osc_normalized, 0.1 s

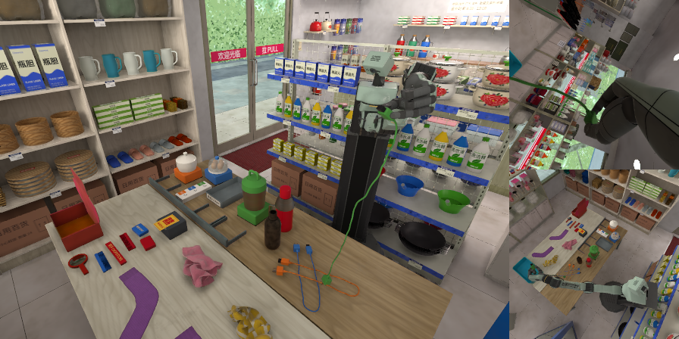R 950 32 813, 68 -71 -19, 73 68 8, 10, tips 20 36 148, 21 77 150, 8 54 75, -14 52 68. Base. Camera 1729 -18 1043, -80 -34 -49, -39 92 -1

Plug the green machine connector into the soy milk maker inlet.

[0.000, 0.000, 0.000, 0.000, 0.000, 0.000, 1.00, 0.000, 0.000, 0.000, 0.000, 0.000, 0.000, 0.000, 0.000, 0.000, 0.000, 0.000, 0.000, 0.000, 0.000, 0.000]
